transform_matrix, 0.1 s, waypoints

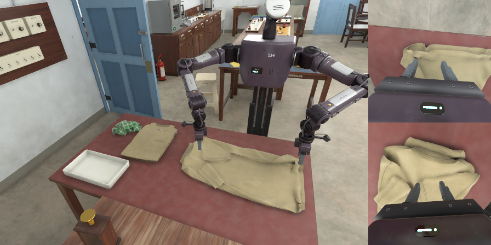R 503 -266 97, 0 0 -100, -94 -34 0, 50. L 428 274 97, 1 0 -100, 100 4 1, 60. Base. Camera 1441 125 932, -74 -38 -55, -41 91 -7
right matrix: 0.340 -0.940 -0.002 0.503 -0.940 -0.340 0.000 -0.266 0.000 0.001 -1.000 0.097; gripper: 0.050
left matrix: -0.036 0.999 0.005 0.428 0.999 0.036 0.003 0.274 0.003 0.006 -1.000 0.097; gripper: 0.060
base: 0.000 0.000 0.000

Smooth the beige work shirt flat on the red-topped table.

right matrix: 0.340 -0.940 -0.001 0.501 -0.940 -0.340 0.000 -0.264 -0.001 0.001 -1.000 0.089
left matrix: 0.078 0.997 0.013 0.416 0.997 -0.078 0.001 0.263 0.002 0.013 -1.000 0.090; gripper: 0.055
